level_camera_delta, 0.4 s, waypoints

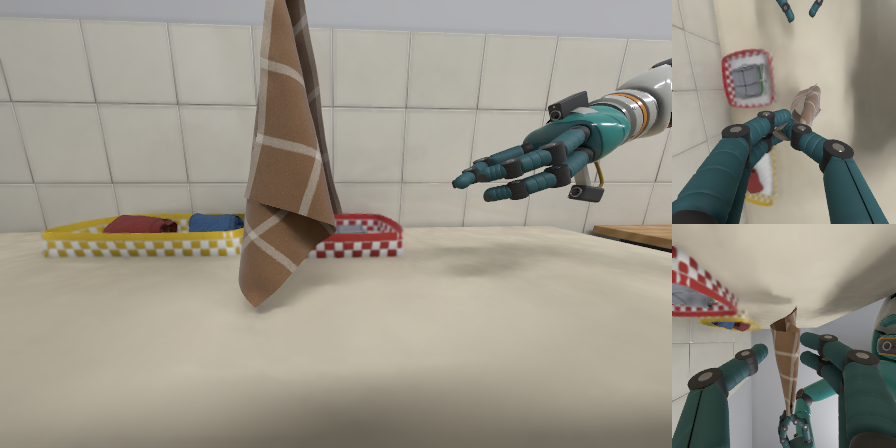R 171 6 272, -91 42 -5, 6 2 -100, 34, tips 0 -26 146, 12 25 146, -12 25 147. L -46 -200 255, 18 94 29, -7 30 -95, 0, tips 0 5 145, 12 -1 147, -12 -4 148. Base. Head -3 12. Camera 932, 0 21 98, 100 0 0

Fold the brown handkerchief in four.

R500500500500500500501t500500500i500500500m500500499 Lt500486493i500511494m500513494 B500500500
